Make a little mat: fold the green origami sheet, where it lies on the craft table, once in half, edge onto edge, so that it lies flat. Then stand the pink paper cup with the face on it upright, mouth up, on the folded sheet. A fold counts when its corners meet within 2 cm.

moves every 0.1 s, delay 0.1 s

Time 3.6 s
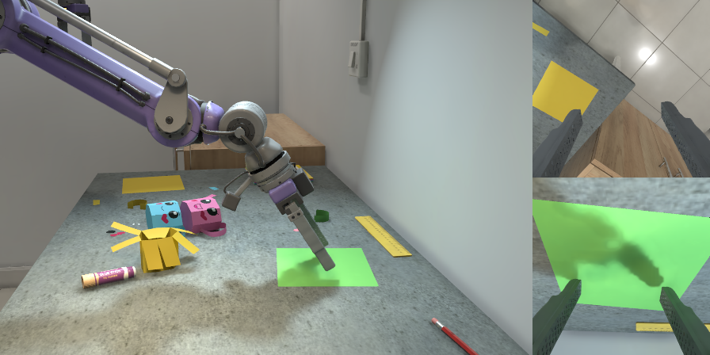C514 R523585449553585500499500600080e396491461 L379515589500600500420500560080e290464539

hold
hold
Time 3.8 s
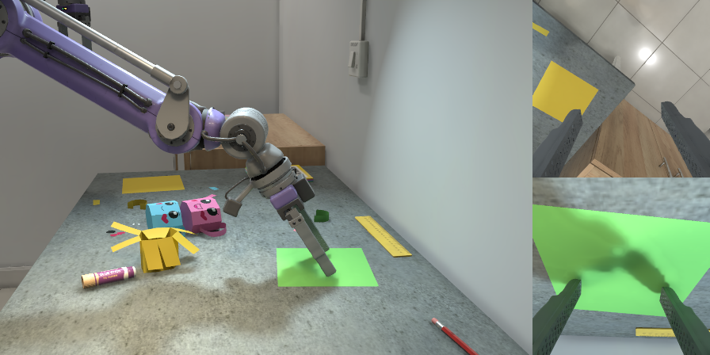C514 R523586449553585500499500600080e396493461 L379515589500600500420500560080e290464539

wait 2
R500501500
R500502500
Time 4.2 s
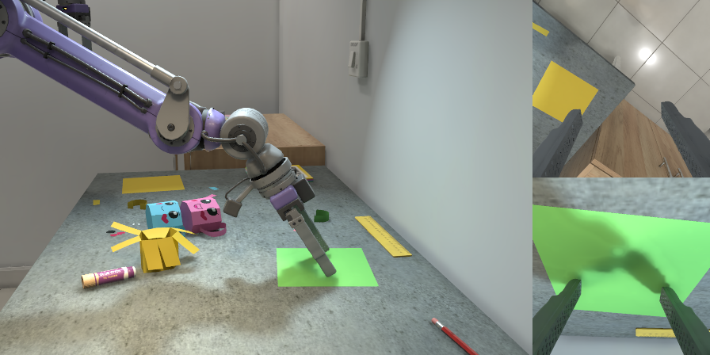C514 R523587449553585500499500600080e396493461 L379515589500600500420500560080e290464539

R500503500
hold
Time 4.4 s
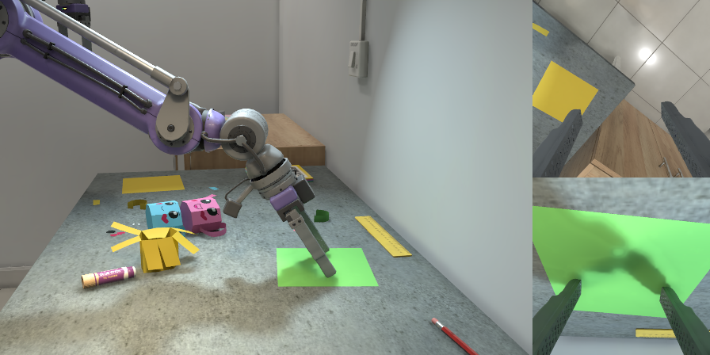C514 R523587449553585500499500600080e397493461 L379515589500600500420500560080e290464539

R500503500
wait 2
R500503500500500501496
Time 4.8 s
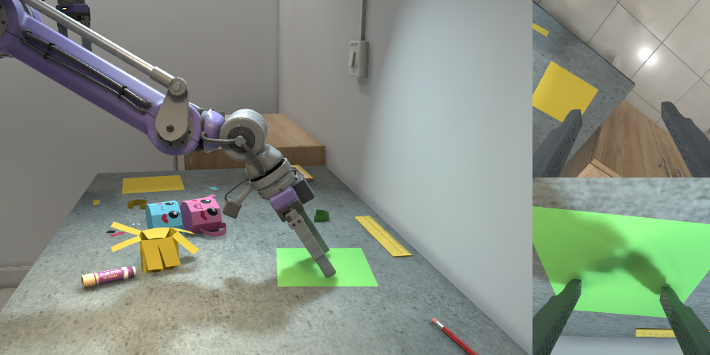C514 R523587449554584500500500600080e397493461 L379515589500600500420500560080e290464539

hold
hold
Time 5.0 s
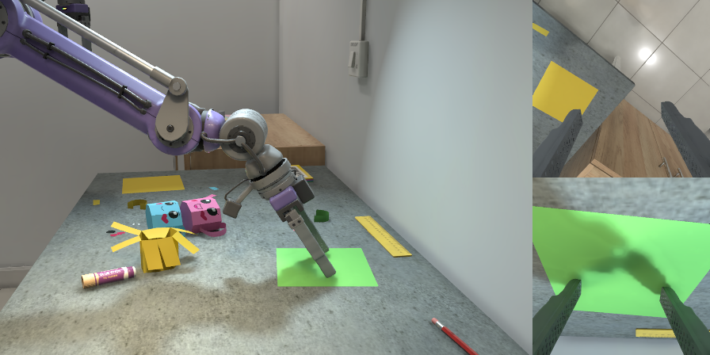C514 R523587449553585500500500600076e397493461 L379515589500600500420500560080e290464539

hold
R500504500500500500497
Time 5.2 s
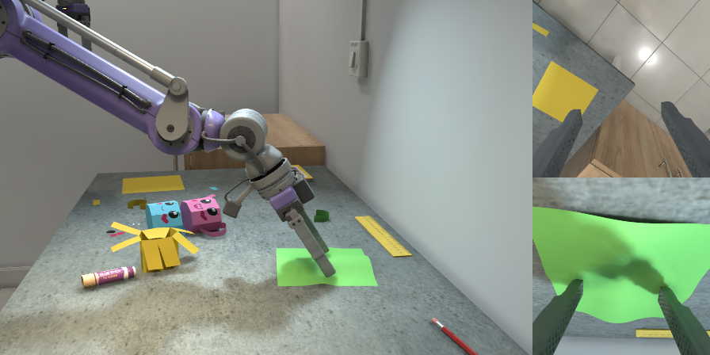C514 R523587449553585500500500600076e397493461 L379515589500600500420500560080e290464539

hold
R501503500
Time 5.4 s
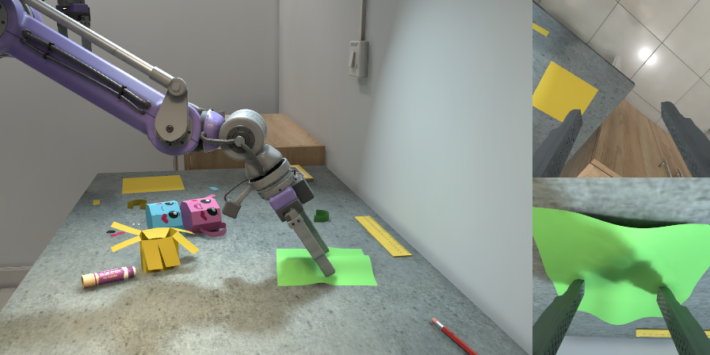C514 R523587449554584500500500600073e397493461 L378515589500600500420500560080e290464539

hold
R500503500500500501496
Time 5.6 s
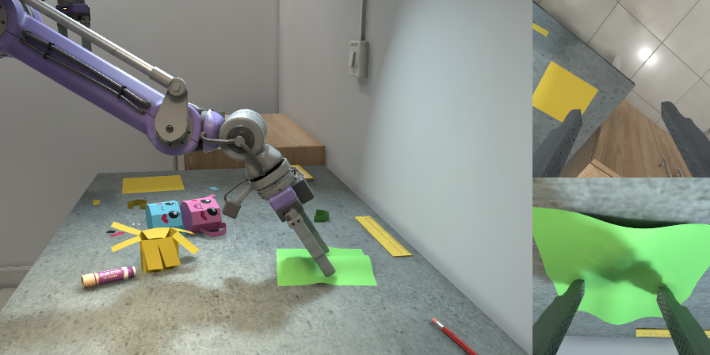C514 R523587449554584500500500600073e396493461 L379515589500600500420500560080e290464539

R500504500
hold
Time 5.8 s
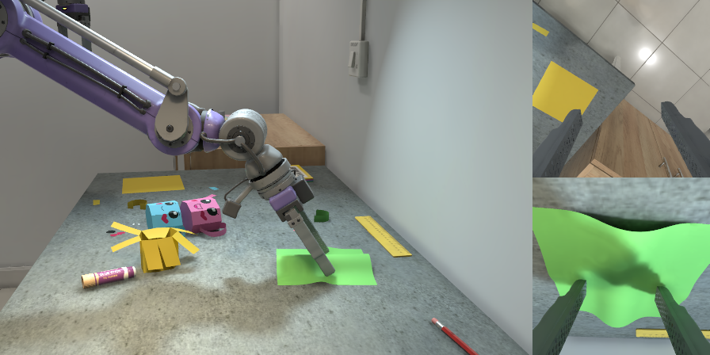C514 R523587449553585500500500600070e396493461 L379515589500600500420500560080e290464539

hold
R501503500
hold
hold
R501503500500500500493
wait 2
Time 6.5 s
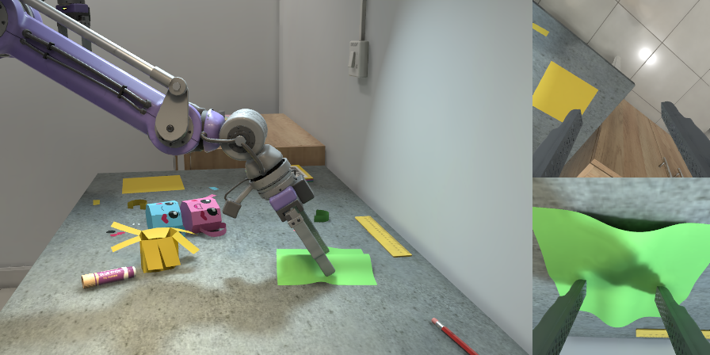C514 R523587449553585500500500600070e397493461 L378515589500600500420500560080e290464539

hold
R500503500500500501494
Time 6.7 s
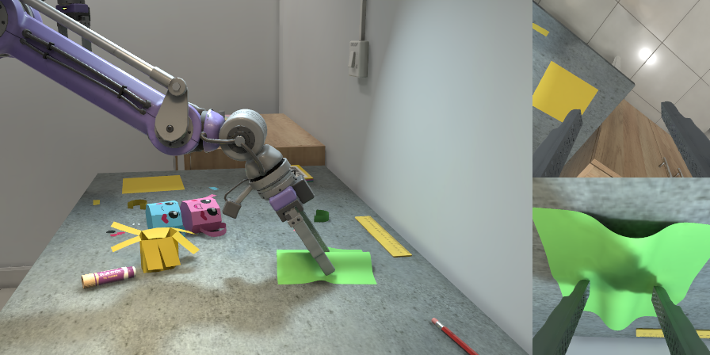C514 R523587449554584500500500600063e397493461 L378515589500600500420500560080e290464539

hold
R501503500500500500490
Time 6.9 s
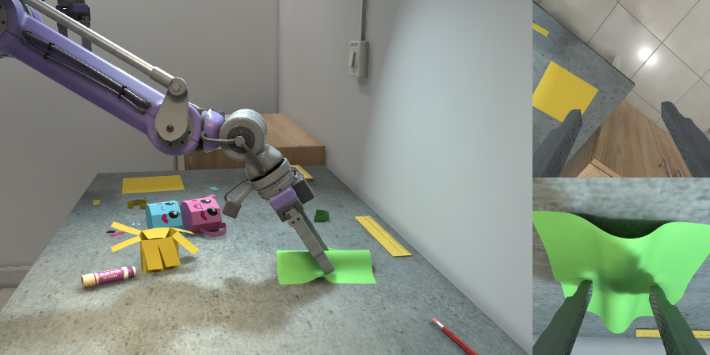C514 R523587449553585500500500600057e397493461 L379515589500600500420500560080e290464539

R500501500500500500490
R500498500500500501494
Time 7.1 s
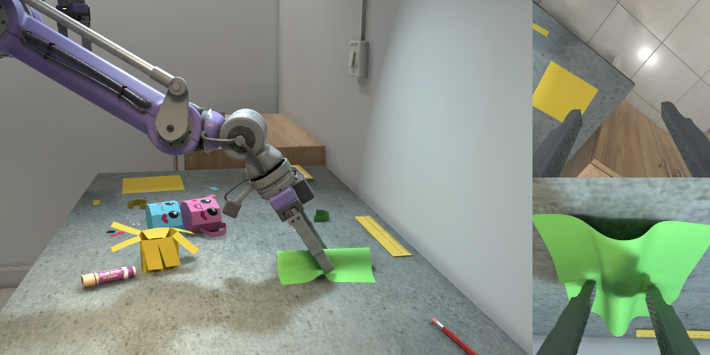C514 R523587449553585500500500600047e397493461 L379515589500600500420500560080e290464539

R501496500
R500494500500500500490
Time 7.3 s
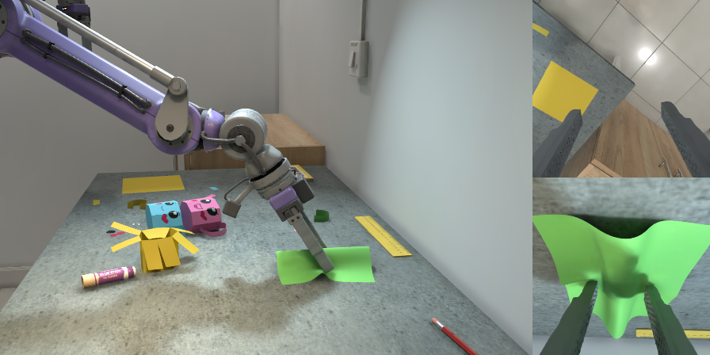C514 R523586449553585500500500600047e396493461 L379515589500600500420500560080e290464539

R500493500
R500492500500500500490
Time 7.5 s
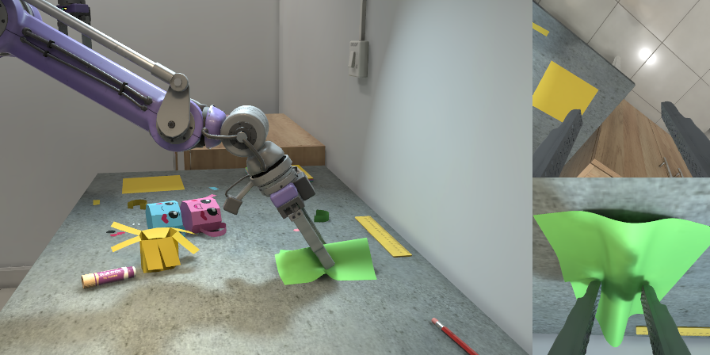C514 R523585449553585500500500600037e396492461 L379515589500600500420500560080e290464539

R500492500
R500491500500500500490
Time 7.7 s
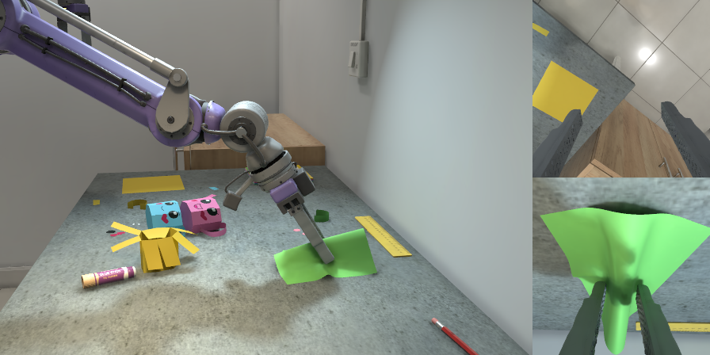C514 R523583449553585500500500600027e396491461 L379515589500600500420500560080e290464539

R500489500
R500489500500500500491
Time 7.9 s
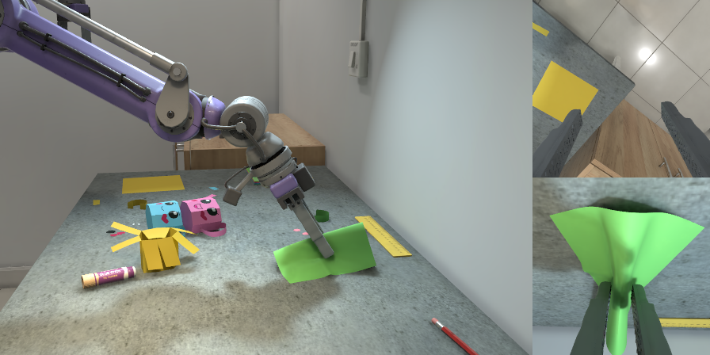C514 R523581449553585500500500600017e395490461 L379515589500600500420500560080e290464539

R500490500500500500491
R500491500500500500495
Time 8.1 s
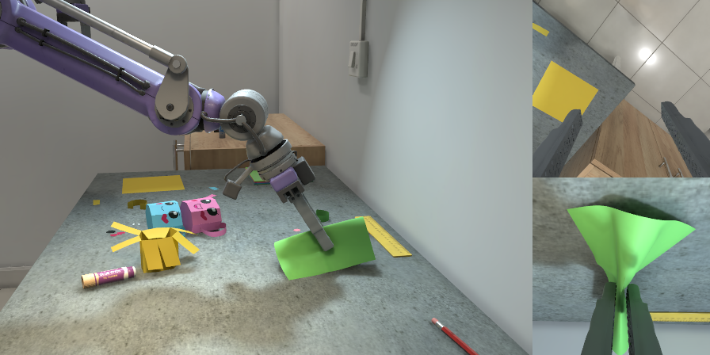C514 R523579449553585500500500600006e394489461 L379515589500600500420500560080e290464539

R500493500
R500495500
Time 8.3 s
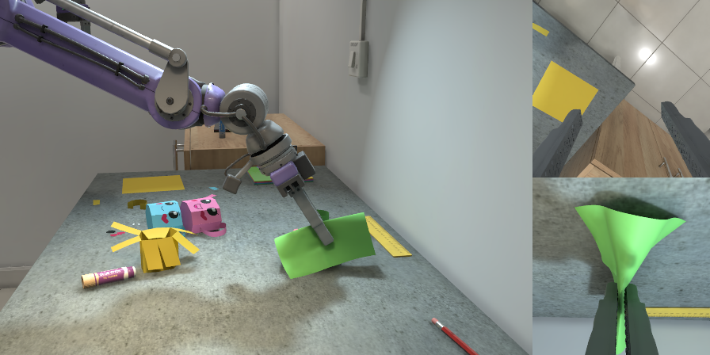C514 R523577449553585500500500600006e394488461 L379515589500600500420500560080e290464539

hold
hold
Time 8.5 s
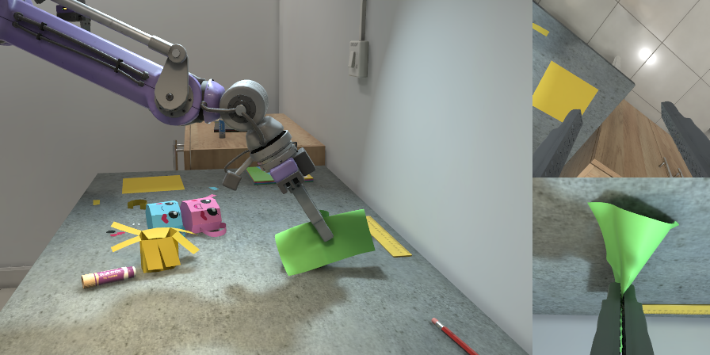C514 R523576449553585500500500600002e393488461 L379515589500600500420500560080e290464539

hold
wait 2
R500499499496500500500
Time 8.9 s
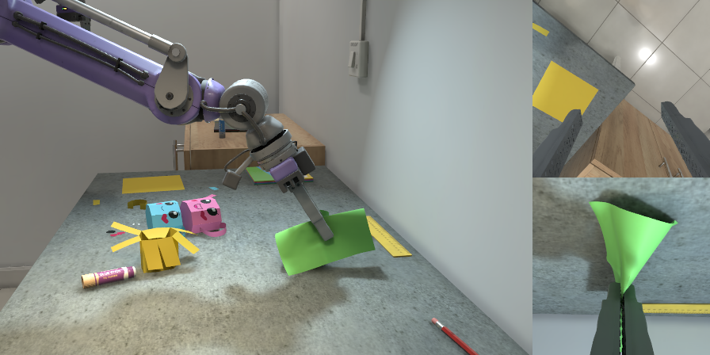C514 R523576449553585500500500600002e393488461 L379515589500600500420500560080e290464539

R500497498492500500500
R500495497486500500500
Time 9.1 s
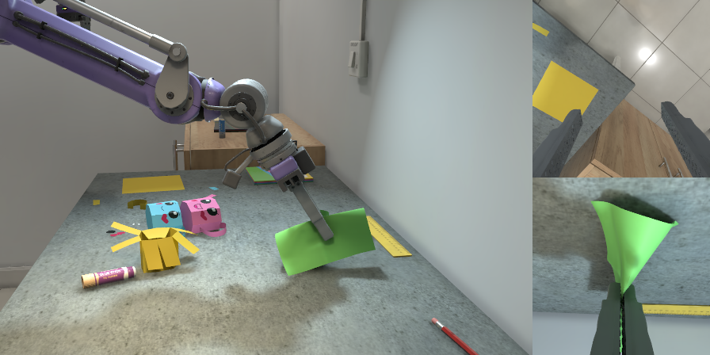C514 R523575449553585497500504600002e393488461 L379515589500600500420500560080e290464539

R500494496481500500500
R500496495478500500500
